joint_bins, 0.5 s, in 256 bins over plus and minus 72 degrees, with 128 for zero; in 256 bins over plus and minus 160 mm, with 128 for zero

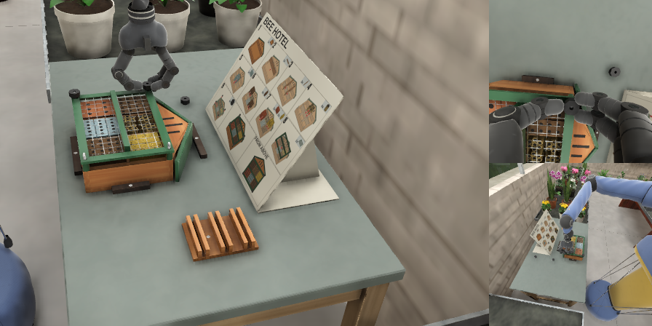R joints 79 49 -103 113 -73 -17 159, 640 -272 92, 3 -1 -100, 99 -11 3, 15, tips 0 -22 159, 15 16 159, -15 17 160. Torso joints 907. Base. Camera 282 -1409 754, 40 69 -60, 89 -45 7

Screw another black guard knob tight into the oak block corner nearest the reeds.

133 128 121 129 133 131 42 48 128 125 128 128 135 128 128 134 128 128 128 128 128
